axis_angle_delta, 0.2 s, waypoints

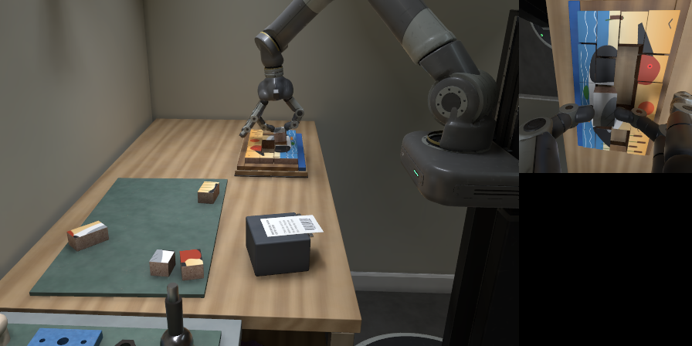R 469 -427 94, -11 0 -99, 99 0 -11, 29, tips 0 -29 158, 30 116 164, 0 23 160, -30 115 165. Base. Camera 457 1046 527, 5 -93 -37, -100 -5 0

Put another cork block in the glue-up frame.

position: -0.1 -0.2 0.1; rotation: -0.92 0.38 0.09 0.5; gripper: 1.4; thumb: 0.0 0.2 -0.1; index: 0.0 0.4 -0.4; middle: 0.0 -0.3 -0.1; ring: 0.0 0.5 -0.5
base: 0.0 0.0 0.0
